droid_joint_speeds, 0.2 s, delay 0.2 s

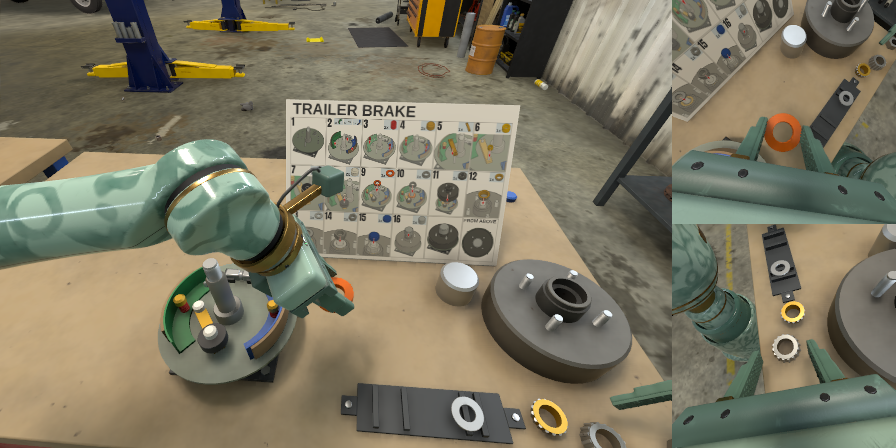R joints 95 130 -111 129 -80 73 -112, 211 -391 869, 18 62 -76, 96 -28 -1, 62. L joints 99 21 -86 116 -121 76 -5, 420 -66 967, 10 -50 -86, -98 -19 -1, 46. Torso joints 258. Base. Head -12 42. Camera 182 -18 1299, 73 -15 -67, -21 -98 0

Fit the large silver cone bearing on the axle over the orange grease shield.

[0.00, 0.00, 0.00, 0.00, 0.00, 0.00, 0.00, 0.44, 0.13, 0.58, 0.14, 0.15, 0.18, 0.14, -0.09, 0.61, 0.000, 0.000, 0.000, 0.00, 0.00, 0.00]
